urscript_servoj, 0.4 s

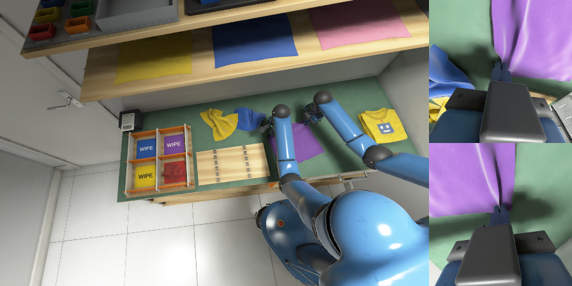R joints -22 33 65 0 -97 -86, 588 -12 26, 0 0 -100, 95 31 0, 3. L joints -4 19 87 0 -106 -77, 549 183 28, 0 0 -100, -99 -15 0, 3. Torso joints 646. Base. Camera 112 444 1044, 39 6 -92, -11 -99 -11
servoj([-0.3788, 0.5706, 1.1310, 0.0048, -1.7014, -1.5084]) # right
rq_move(248) # right
servoj([-0.0716, 0.3378, 1.5113, -0.0036, -1.8518, -1.3472]) # left
rq_move(248) # left
set_torso([0.646])
set_base([0.000, 0.000, 0.0000])

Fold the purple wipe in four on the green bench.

servoj([-0.3762, 0.5705, 1.1409, 0.0042, -1.7112, -1.5114]) # right
rq_move(253) # right
servoj([-0.0732, 0.3403, 1.5151, -0.0034, -1.8574, -1.3460]) # left
rq_move(240) # left
set_base([0.000, 0.000, 0.0003])
